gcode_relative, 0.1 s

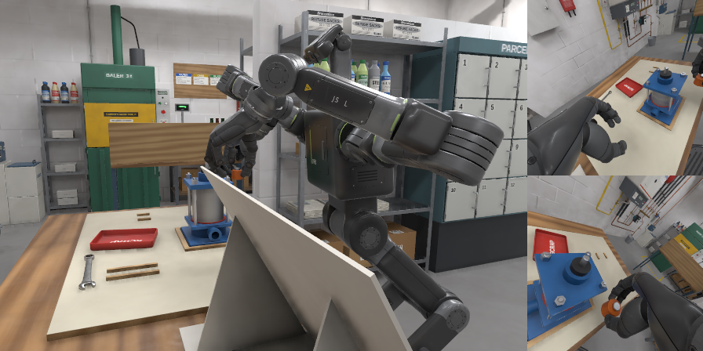R 336 17 184, 5 -5 -100, 70 -71 7, 23, tips 15 26 124, 24 64 125, 5 65 125, -10 43 56, -22 42 51. L 376 317 234, -12 -32 -94, -94 34 0, 32, tips 15 -23 125, 23 -70 126, 6 -70 125, -10 -41 66, -22 -39 60. Base. Camera 460 1061 343, -19 -97 -16, -98 19 1

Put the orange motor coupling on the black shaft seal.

T1 G91 G1 X9.7 Y6.5 Z18.2 A0.1 B0.2 C2.6 S8.7
T2 G91 G1 X-0.6 Y-0.1 Z0.3 A0.0 B0.0 C0.0 S32.5
